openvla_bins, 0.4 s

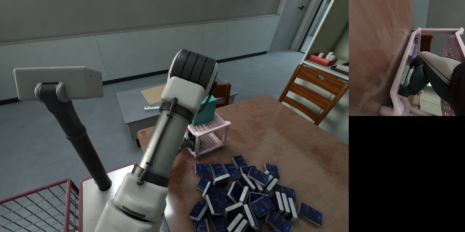R 116 141 888, 80 33 50, -21 -63 75, 39, tips 15 10 125, 15 85 125, 6 43 72, -10 40 64. Camera 1451, -1 -76 -65

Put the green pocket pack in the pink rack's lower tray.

128 128 128 128 128 128 146 128 119 128 128 135 128 128 128 130 128 128 130
